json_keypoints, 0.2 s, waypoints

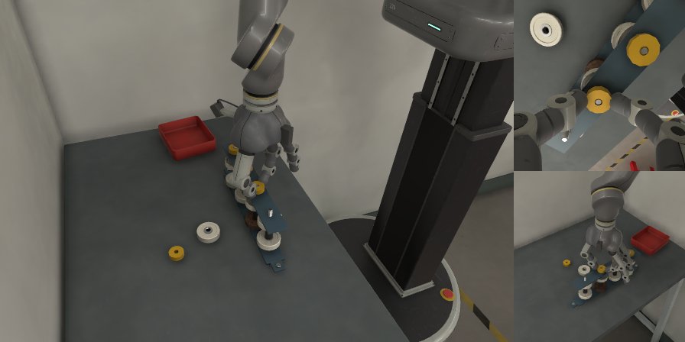R 506 99 121, 0 0 -100, -82 -57 0, 23, tips 0 -25 175, 30 95 176, 0 21 177, -30 95 176. Base. Camera 725 641 629, -29 -72 -63, -94 35 2
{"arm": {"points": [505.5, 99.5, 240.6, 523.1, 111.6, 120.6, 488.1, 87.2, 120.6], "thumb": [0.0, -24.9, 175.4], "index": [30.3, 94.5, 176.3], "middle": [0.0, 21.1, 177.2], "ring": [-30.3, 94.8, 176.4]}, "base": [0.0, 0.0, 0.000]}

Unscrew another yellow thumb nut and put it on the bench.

{"arm": {"points": [505.3, 99.1, 242.5, 523.4, 111.2, 122.5, 487.3, 86.6, 122.6], "thumb": [0.0, -26.4, 175.4], "index": [30.3, 94.4, 176.4], "middle": [0.0, 22.7, 177.2], "ring": [-30.3, 94.7, 176.5]}, "base": [-0.1, 0.0, 0.000]}
